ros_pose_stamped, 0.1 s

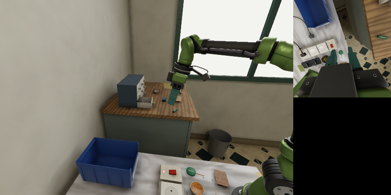R 373 75 177, 16 13 -98, 59 -80 0, 33. Camera 54 445 405, 73 -54 -42, -59 -81 0
pose: {position: {x: 0.3728, y: 0.0754, z: 0.1766}, orientation: {x: -0.945, y: -0.311, z: -0.097, w: 0.034}}
gripper: {position: 0.0335}

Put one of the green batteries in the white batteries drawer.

pose: {position: {x: 0.3977, y: 0.0310, z: 0.1614}, orientation: {x: -0.900, y: -0.414, z: -0.126, w: 0.058}}
